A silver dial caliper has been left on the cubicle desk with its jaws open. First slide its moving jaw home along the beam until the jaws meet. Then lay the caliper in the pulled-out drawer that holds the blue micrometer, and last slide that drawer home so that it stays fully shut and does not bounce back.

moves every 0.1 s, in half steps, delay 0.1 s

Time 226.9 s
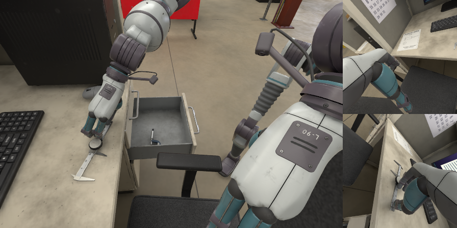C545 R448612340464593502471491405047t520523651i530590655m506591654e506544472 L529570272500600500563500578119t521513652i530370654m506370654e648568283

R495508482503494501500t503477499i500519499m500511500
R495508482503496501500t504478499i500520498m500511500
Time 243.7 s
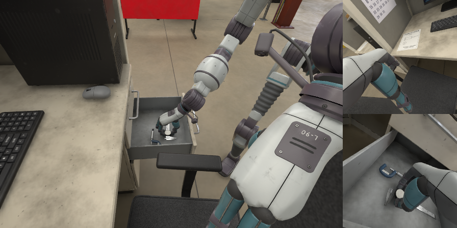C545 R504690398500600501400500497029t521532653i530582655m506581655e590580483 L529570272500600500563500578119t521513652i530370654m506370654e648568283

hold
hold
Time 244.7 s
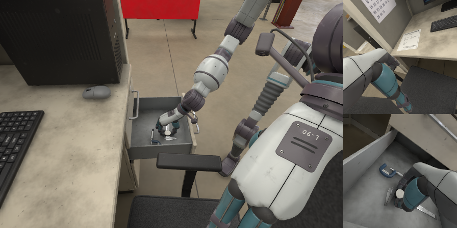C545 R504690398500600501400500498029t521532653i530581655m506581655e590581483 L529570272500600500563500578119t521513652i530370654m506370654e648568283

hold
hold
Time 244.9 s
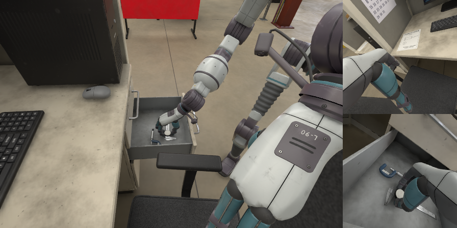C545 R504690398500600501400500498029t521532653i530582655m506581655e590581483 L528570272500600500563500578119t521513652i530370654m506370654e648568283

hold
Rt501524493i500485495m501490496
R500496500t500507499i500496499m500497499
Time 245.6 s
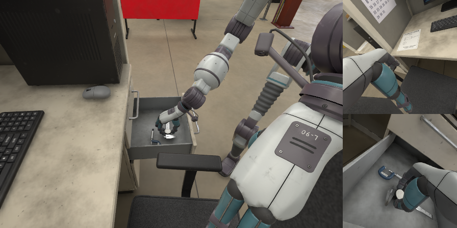C545 R504683398500600501400500498034t521529653i530584655m506583655e590579486 L528570272500600500563500578119t521513652i530370654m506370654e648568283

R510404501t500498500i499503500m500503500e498470544
R519398504t500494500i500506500m500507500e505468547
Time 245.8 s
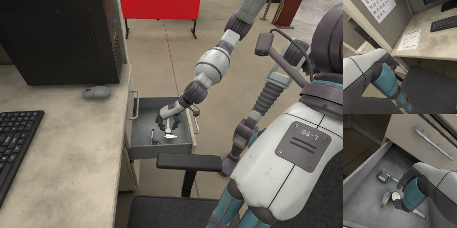C545 R504673398500600501400500498035t521529653i530584655m506584655e590576490 L529570272500600500563500578119t521513652i530370654m506370654e648568283

R545408513498496501500i500507500m500507499e527462554
R570426523499492503500t500497500e547454560
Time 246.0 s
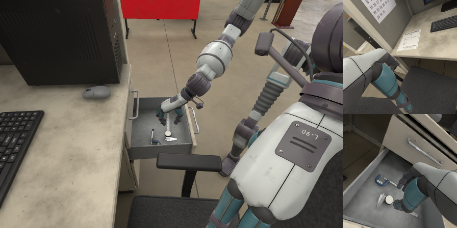C545 R508662399499600500400499497044t521525653i530589655m506590655e593572496 L528570272500600500563500578119t521513652i530370654m506370654e648568283

R591454528500486507500e563448559
R603478532499484510500t501500500e577444554
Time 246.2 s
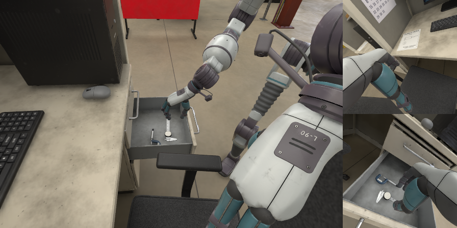C545 R517656402497600500400497492046t521524653i530591655m506591654e599566502 L528569272500600500563500578119t521513652i530370654m506370654e648567283

R611496537498484508500e585444549
R610500535498486508500e591444540
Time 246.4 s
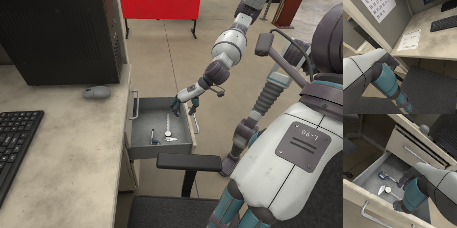C545 R528655406493600499401493486046t521524653i530591655m506591654e608560508 L529570272500600500563500578119t521513652i530370654m506370654e648568283

R611504537498486508500e591440536
R611502537498484508500e590438527
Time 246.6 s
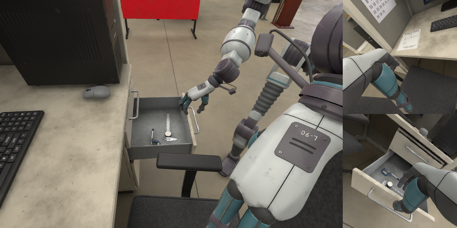C545 R540655409490599498402489482046t522524653i530591655m506591654e617554511 L528570272500600500563500578119t521513652i530370654m506370654e648568283

R612508538498484508500e594436522
R607518535497484509500e593442510
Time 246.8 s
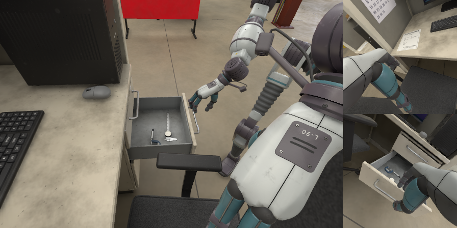C545 R551656413487599497404486476046t522524653i530591655m506591654e627548514 L529570272500600500563500578119t521513652i530370654m506370654e648568283

R585550530497488507500e550472500
R558580522499494503500e507506493
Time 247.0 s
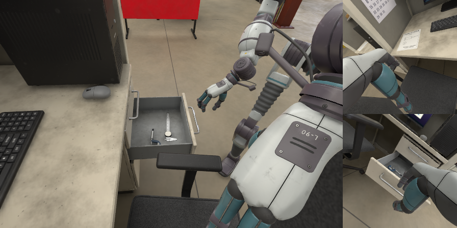C545 R561660416483599495406483472046t522524653i530591655m506591654e634544514 L529569272500600500563500578119t521513652i530370654m506370654e648568283

R522594512e487534480
R493590504e483546471
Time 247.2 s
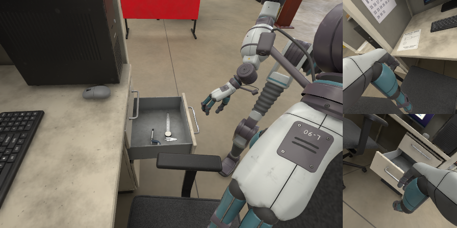C545 R564670418483598495406482471046t522524653i530591655m506591654e633547511 L529570272500600500563500578119t521513652i530370654m506370654e648568283

R470564498500500500500
R455536497
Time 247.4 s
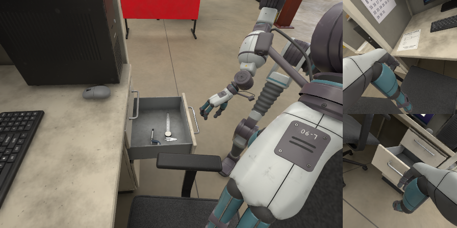C545 R561677417483598495406482471046t522524653i530591655m506591654e631552508 L528570272500600500563500578119t521513652i530370654m506370654e648568283

R443514494500500500500e473524489
R436504494e476522489
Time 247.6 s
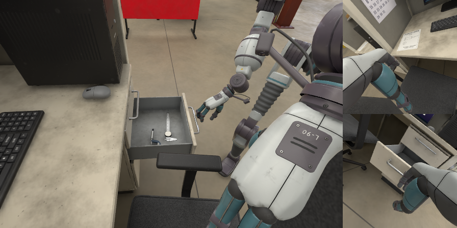C545 R556679417483598495406482471044t522524653i530591655m506587653e628555507 L529570272500600500563500578119t521513652i530370654m506370654e648568283

R416502493499502503500e458524494
R400502490m500506502
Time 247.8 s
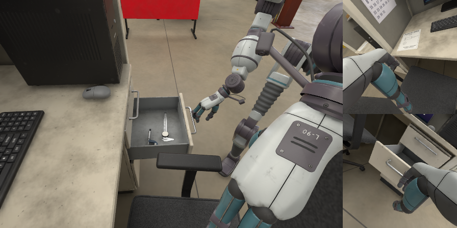C545 R548679416481598495406481471044t522524653i530591655m506586653e625557506 L529570272500600500563500578119t521513652i530370654m506370654e648568283

R387502489499502503500m500507502
R382502489m499508502
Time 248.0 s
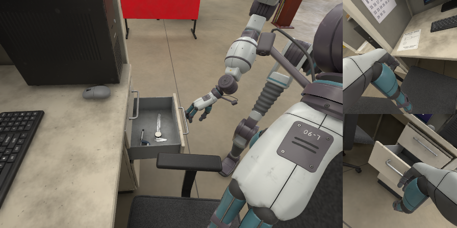C545 R536680415480598495406479472044t522524653i530591655m506587654e618560505 L529569272500600500563500578119t521513652i530370654m506370654e648568283

R382502489499502503500m499508501e410526495
R382500489499502503500m499508501e408524492
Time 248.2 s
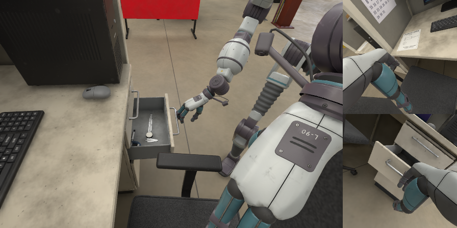C545 R525680414479598495406478472045t522524653i530591655m506589654e609563504 L529570272500600500563500578119t521513652i530370654m506370654e648568283

R382500489499502503500e413520488
R384500488m499507501e415518484
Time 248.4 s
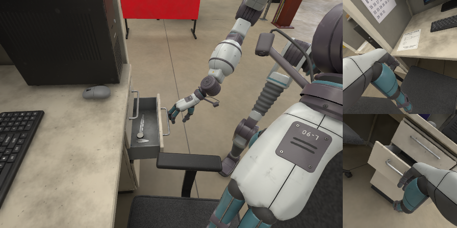C545 R513680412478597494406477473046t522524653i530591655m506590654e600566503 L529569272500600500563500578119t521513652i530370654m506370654e648568283

R392500490499500503500e422516484
R405500491498500504500e431514483
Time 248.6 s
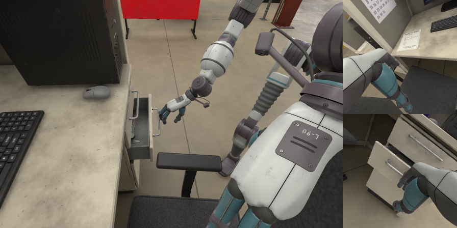C545 R501680411477597494407476473047t522524653i530591655m506592655e592568501 L529570272500600500563500578119t521513652i530370654m506370654e648568283

R421498493
R435498493498502501500
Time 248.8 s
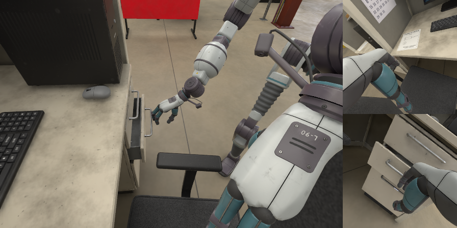C545 R493680410476597493407475473047t522524653i530591655m505592655e586569500 L529570272500600500563500578119t521513652i530370654m506370654e648568283

R449498495
R462498497
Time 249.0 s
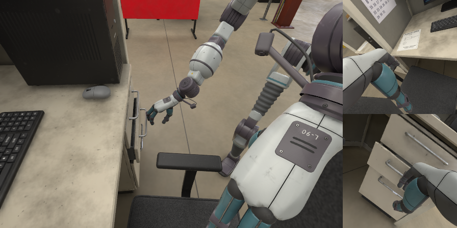C545 R488680410476597493407475474047t522524653i530591655m505592655e583570498 L529570272500600500563500578119t521513652i530370654m506370654e648568283

R470500498501500502500
R476500499
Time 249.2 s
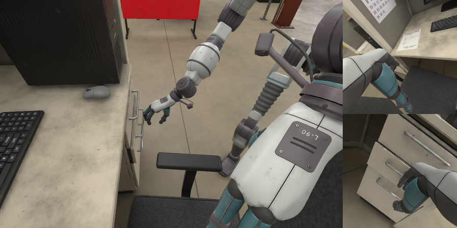C545 R485681409475597493407474474047t522524653i530591655m505593655e581570497 L529570272500600500563500578119t521513652i530370654m506370654e648568283

R486498500m500503500
Rm501497500
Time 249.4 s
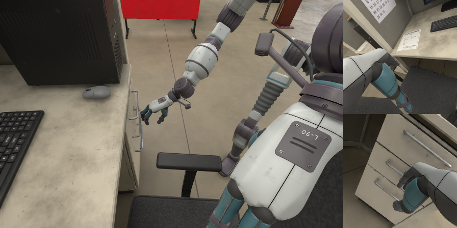C545 R483680409475597494407474474048t522524653i530591655m505595655e579570497 L528570272500600500563500578119t521513652i530370654m506370654e648568283

R500500500m501497500
hold
R504500499t500498500i500502500m500501499
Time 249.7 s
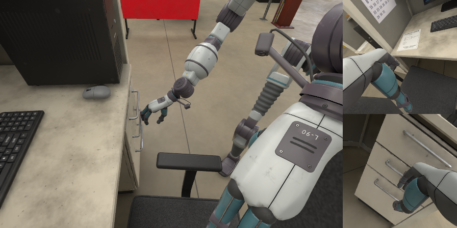C545 R483680409475597494407474474047t522524653i530591655m506592655e579570497 L529570272500600500563500578119t521513652i530370654m506370654e648568283

R523494502t500495500i500506499m500505499
R547488505t500491500i500509500m500508500
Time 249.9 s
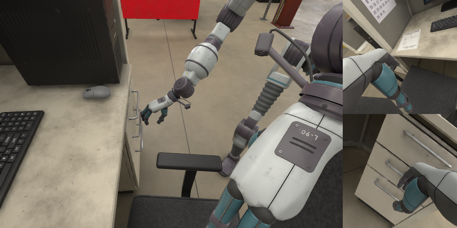C545 R484680409475597494407474474051t521523653i530594655m506594654e581570498 L528570272500600500563500578119t521513652i530370654m506370654e648568283

R572482507t500489500i500510500m500510500e550484524
R587476507t500489500i500510500m500511500e562480528
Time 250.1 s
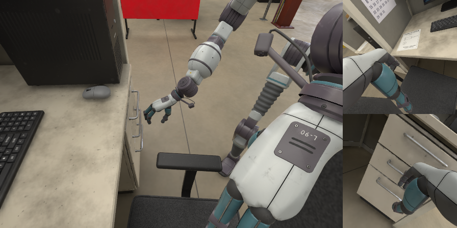C545 R492678410475597494407474474064t521516653i530600655m506600654e586568500 L529570272500600500563500578119t521513652i530370654m506370654e648568283

R597476508t500489500i500510500m500511500e574478528
R598476510t500489500i500511500m500511500e577478526
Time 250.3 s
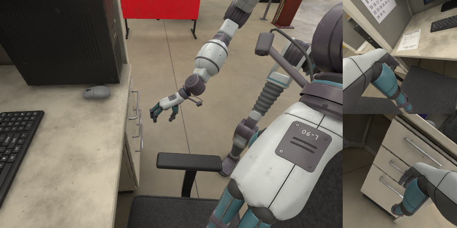C545 R502675411475597494407474474078t521509653i530607655m506608654e593566503 L529570272500600500563500578119t521513652i530370654m506370654e648568283

R589478508t500489500i500511500m500510500e571478520
R577482507t500489500i500511500m500510500e560480515
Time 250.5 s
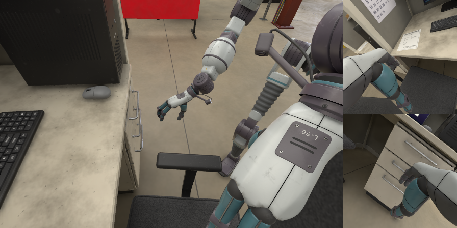C545 R512673412475597494407474474092t521502653i530615655m506615654e601563506 L529570272500600500563500578119t521513652i530370654m506370654e648568283

R554486502t500489500i500510500m500510500
R535492503t500490499i500509500m500511500
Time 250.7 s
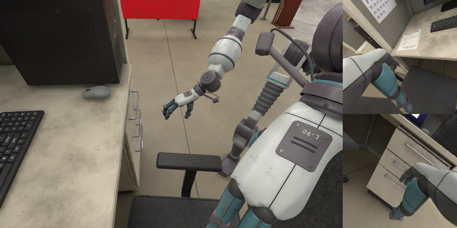C545 R518671413475597494407474474107t521494653i530622655m506621655e606562507 L529570272500600500563500578119t521513652i530370654m506370654e648568283

R517496501t500492499i500508499m500509500
hold
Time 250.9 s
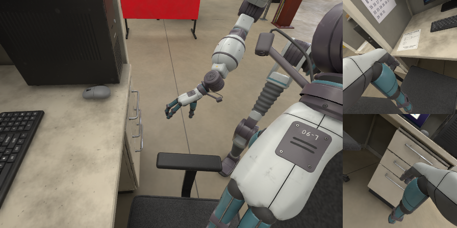C545 R520670413475597494407474474119t521488652i530628654m506628655e608561507 L529570272500600500563500578119t521513652i530370654m506370654e648568283

R500500500
hold
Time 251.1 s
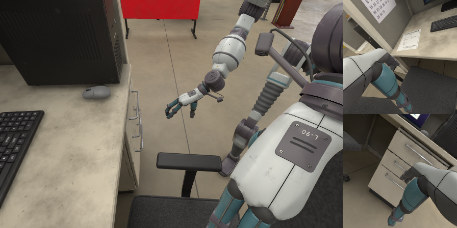C545 R520670413475597494407474474119t521486652i530628654m506630655e609561507 L529570272500600500563500578119t521513652i530370654m506370654e648568283

hold
hold
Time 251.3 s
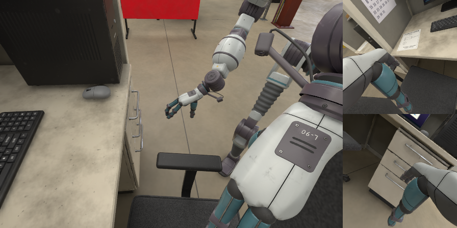C545 R520670413475597494407474474119t521486652i530628654m506630655e608561507 L529570272500600500563500578119t521513652i530370654m506370654e648568283

hold
hold
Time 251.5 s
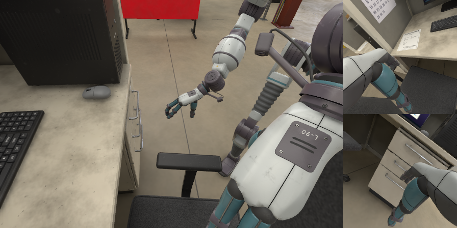C545 R520670413475597494407474474119t521486652i530628654m506630655e608561507 L529570272500600500563500578119t521513652i530370654m506370654e648568283

hold
hold
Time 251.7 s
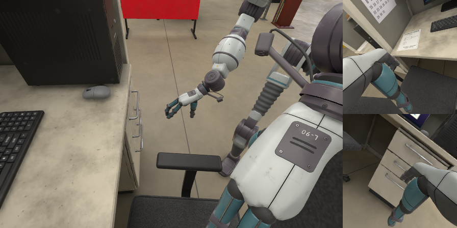C545 R520670413475597494407474474119t521486652i530628654m506630655e608561507 L529570272500600500563500578119t521513652i530370654m506370654e648568283

done
